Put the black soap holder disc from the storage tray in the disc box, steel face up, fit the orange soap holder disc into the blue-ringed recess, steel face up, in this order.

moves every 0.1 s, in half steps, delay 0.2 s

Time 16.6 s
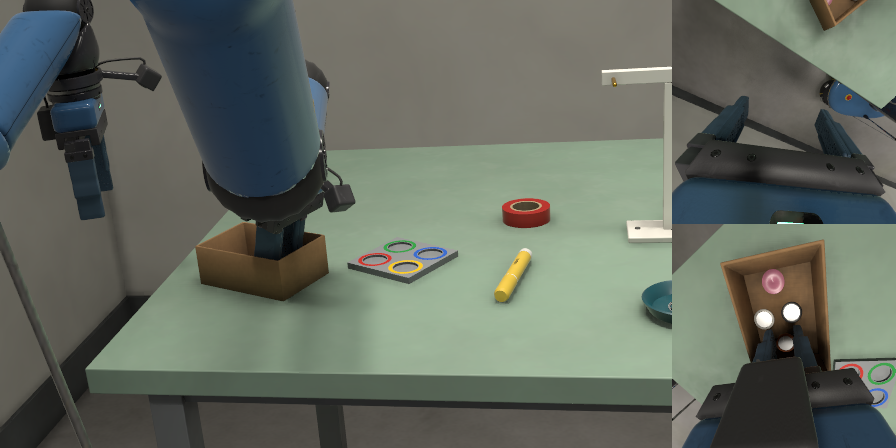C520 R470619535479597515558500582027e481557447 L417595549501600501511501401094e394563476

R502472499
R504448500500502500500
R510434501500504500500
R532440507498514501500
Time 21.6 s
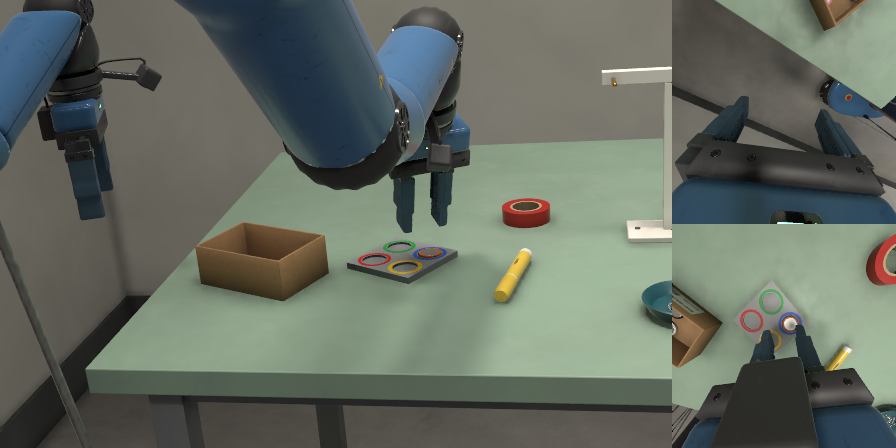C520 R515607539492596525596500528033e497553449 L418595549501600501511501401094e394563476

R495476480
R498486489
R499494494
hold
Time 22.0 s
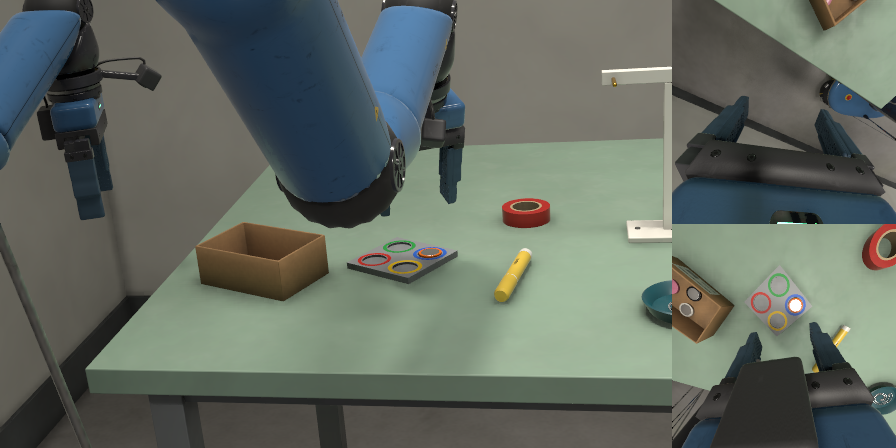C520 R513599533493596525596500528070e496559443 L417595549501600501511501401094e394563476

hold
R500498500
hold
hold
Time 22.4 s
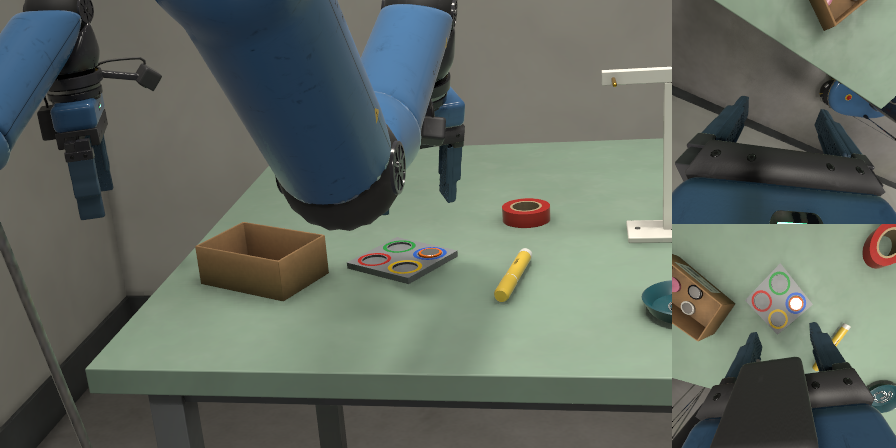C520 R513599532493596525596500528070e495559442 L418595549501600501511501401094e394563476

hold
hold
hold
hold
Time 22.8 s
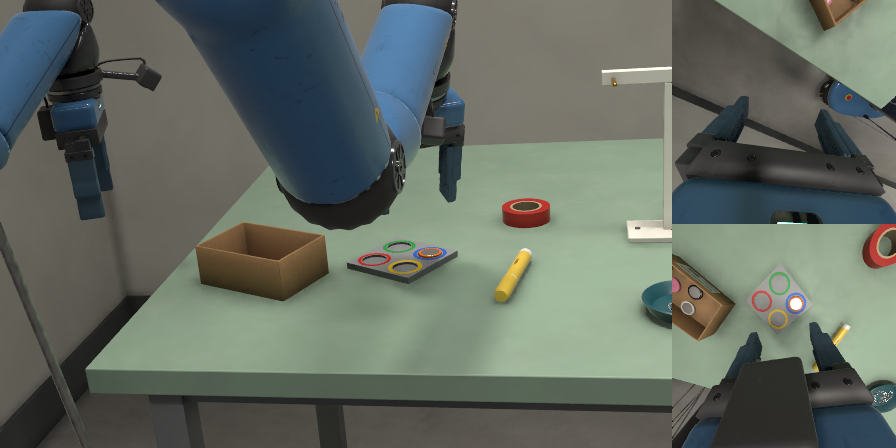C520 R513599532493597525596500528070e496559443 L418595549501600501511501401094e394563476

done
